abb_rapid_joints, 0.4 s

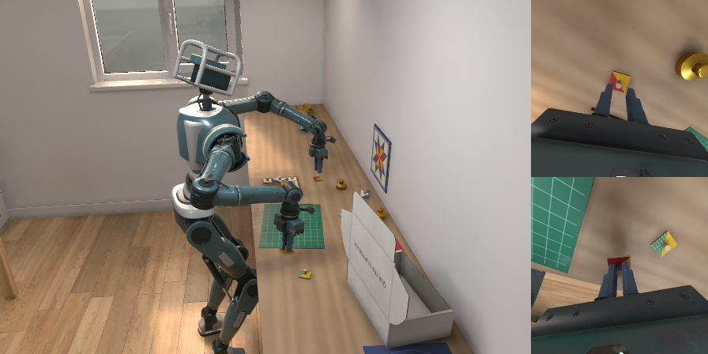R joints 95 123 -109 125 -103 85 -15, 175 -507 70, -9 -4 -100, 33 -94 0, 10. L joints 93 11 -116 63 -75 70 48, 560 70 57, 0 0 -100, 0 -100 0, 24. Torso joints 400. Base. Camera -320 -1814 1026, 28 86 -44, 95 -32 -3
T_ROB_R: MoveAbsJ [95.1,122.8,-109.1,125.1,-102.5,85.0,-15.1], vmax, fine, tool0;
T_ROB_R: g_MoveTo 10.5;
T_ROB_L: MoveAbsJ [93.4,10.5,-115.8,62.5,-74.7,69.7,48.4], vmax, fine, tool0;
T_ROB_L: g_MoveTo 24.5;
Set_torso [399.8];
Set_base [0.0,0.0,0.0];

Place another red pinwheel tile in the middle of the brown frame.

T_ROB_R: MoveAbsJ [97.7,108.3,-115.4,135.1,-103.1,85.7,11.6], vmax, fine, tool0;
T_ROB_R: g_MoveTo 0.3;
T_ROB_L: MoveAbsJ [93.2,10.5,-115.9,62.4,-74.8,69.6,48.3], vmax, fine, tool0;
Set_torso [401.3];
Set_base [0.2,-0.1,0.0];
